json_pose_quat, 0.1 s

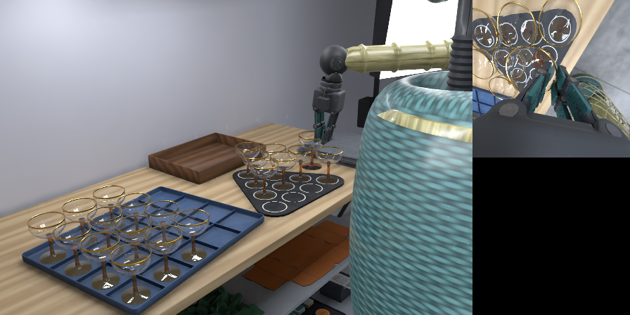R 579 -419 188, 12 2 -99, -98 -15 -12, 11. Camera -215 770 631, 66 -67 -34, -72 -69 -3
{"arm": {"position": [0.579, -0.419, 0.188], "rotation": [0.046, -0.758, 0.649, -0.036], "gripper": 0.011}}

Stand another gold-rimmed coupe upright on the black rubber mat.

{"arm": {"position": [0.577, -0.419, 0.156], "rotation": [0.047, -0.758, 0.649, -0.038], "gripper": 0.000}}
